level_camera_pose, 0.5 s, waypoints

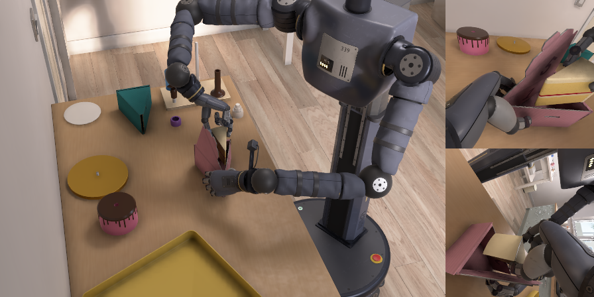R -12 1167 1378, 12 84 -53, 97 0 22, 21, tips 15 22 124, 15 73 125, 6 45 64, -10 42 57, -22 41 52. L -14 1268 1304, -11 65 75, 99 0 14, 38, tips 15 -17 124, 21 -71 126, 5 -68 125, -13 -63 121, -28 -65 109. Base. Camera 2167, 0 66 75, 100 0 0
R497792595512584447597500522021t500500500i500500500m500500500r500500500l500500500 L496817576489565575599500514038t500500500i500500500m500500500r500500500l500500500 B500500500

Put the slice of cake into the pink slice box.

R495804595512584447598500521007t500506499i501494499 L496817576489565575599500514023t501479496i499514497m499505499r500501500l500499500
